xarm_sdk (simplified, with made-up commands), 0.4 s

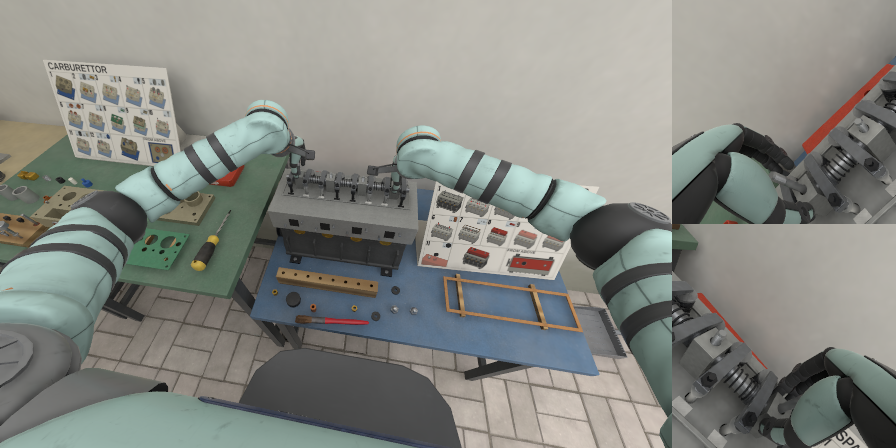R 576 -57 991, 0 0 -100, 100 0 0, 19, tips 13 24 104, 18 54 105, 3 55 105. L 575 193 1015, 0 0 -100, -100 -1 0, 37, tips 13 -15 105, 18 -63 106, 3 -67 105. Base. Head 9 51. Camera 93 13 1457, 58 10 -81, 16 -99 -1
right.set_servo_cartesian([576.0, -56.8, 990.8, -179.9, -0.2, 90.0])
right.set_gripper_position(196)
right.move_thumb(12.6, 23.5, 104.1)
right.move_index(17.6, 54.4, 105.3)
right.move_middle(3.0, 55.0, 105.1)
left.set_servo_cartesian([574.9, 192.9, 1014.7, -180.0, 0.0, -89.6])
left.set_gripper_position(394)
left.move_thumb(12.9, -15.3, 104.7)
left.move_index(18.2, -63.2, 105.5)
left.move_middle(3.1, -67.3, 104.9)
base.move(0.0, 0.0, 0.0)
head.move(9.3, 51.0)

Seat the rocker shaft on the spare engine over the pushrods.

right.set_servo_cartesian([574.8, -57.0, 992.3, -179.8, -0.2, 90.0])
right.set_gripper_position(43)
right.move_thumb(13.9, 43.4, 97.1)
right.move_index(17.0, 40.4, 100.5)
right.move_middle(3.4, 47.2, 102.2)
left.set_servo_cartesian([574.2, 192.9, 1051.7, -180.0, 0.0, -89.6])
left.set_gripper_position(378)
left.move_thumb(13.0, -15.4, 104.7)
left.move_index(18.2, -63.3, 105.5)
left.move_middle(3.4, -63.9, 105.9)
base.move(0.0, 0.1, 0.0)
head.move(9.4, 51.0)
